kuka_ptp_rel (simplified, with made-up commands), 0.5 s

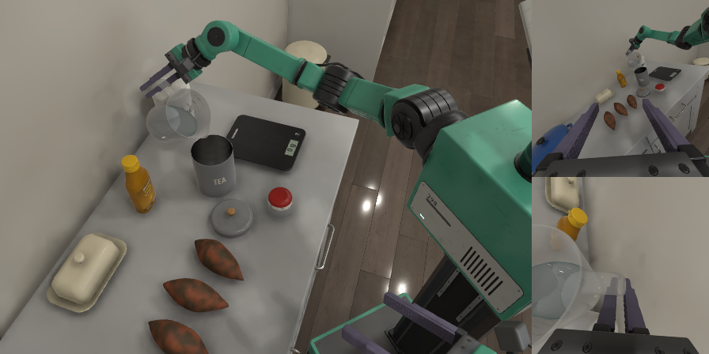R joints 1 62 42 56 -105 58 -99, 473 -679 247, 79 -24 -56, 32 -62 71, 10. L joints 12 42 10 133 -79 75 -44, 349 51 371, 31 -89 -33, -93 -22 -29, 80. Torso joints 865. Camera 559 168 920, -27 -56 -79, -90 43 0

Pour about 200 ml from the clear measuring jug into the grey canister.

R: PTP_REL {A1 2.71, A2 -0.60, A3 -2.25, A4 -3.00, A5 1.91, A6 -1.23, A7 -5.47}
R: GRIP(0.1)
L: PTP_REL {A1 0.05, A2 0.01, A3 -0.06, A4 0.01, A5 -0.03, A6 -0.02, A7 0.04}
